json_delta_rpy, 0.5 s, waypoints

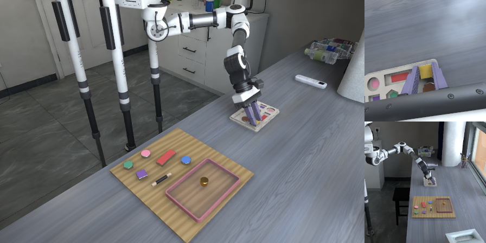R 775 -220 814, 52 -19 -83, -34 -94 -1, 27. Base. Camera 838 -1024 1362, -34 73 -59, 91 42 0

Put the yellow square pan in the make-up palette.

{"arm": {"position": {"x": 0.1, "y": 0.0, "z": -3.6}, "grip": 0.38}, "base": {"forward": -0.2, "left": 0.2, "turn_left": 0.0}}
